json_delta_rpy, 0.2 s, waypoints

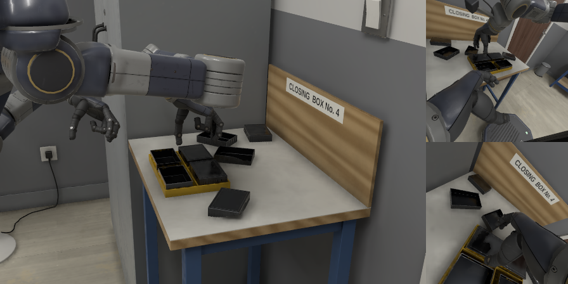R 485 76 72, 1 0 -100, 98 -19 1, 78, tips 15 0 124, 24 93 125, 7 92 125, -10 41 60, -22 40 55. L 244 198 81, -38 -69 -62, -88 48 0, 77, tips 15 -1 124, 24 -92 125, 6 -92 125, -10 -40 66, -21 -39 60. Base. Camera -38 -952 514, 45 81 -37, 88 -48 1

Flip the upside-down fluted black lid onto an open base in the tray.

{"right": {"position": {"x": 30.3, "y": 19.7, "z": 9.8}, "rotation": {"roll": 0.2, "pitch": 0.4, "yaw": 9.0}, "grip": 0.88, "thumb": {"thumb_x": 0.1, "thumb_y": -3.2, "thumb_z": 0.0}, "index": {"index_x": 0.0, "index_y": 3.5, "index_z": 0.0}, "middle": {"middle_x": -1.0, "middle_y": 4.2, "middle_z": 0.0}, "ring": {"ring_x": 0.0, "ring_y": -0.2, "ring_z": 1.9}, "little": {"little_x": 1.1, "little_y": -1.8, "little_z": 2.0}}, "left": {"position": {"x": 0.1, "y": 0.1, "z": 0.0}, "grip": 0.81, "thumb": {"thumb_x": 0.1, "thumb_y": 0.6, "thumb_z": 0.0}, "index": {"index_x": 0.0, "index_y": -0.2, "index_z": 0.0}, "middle": {"middle_x": 0.0, "middle_y": -0.2, "middle_z": 0.0}, "ring": {"ring_x": -0.1, "ring_y": -0.1, "ring_z": -0.7}, "little": {"little_x": 0.2, "little_y": 0.0, "little_z": 0.1}}}
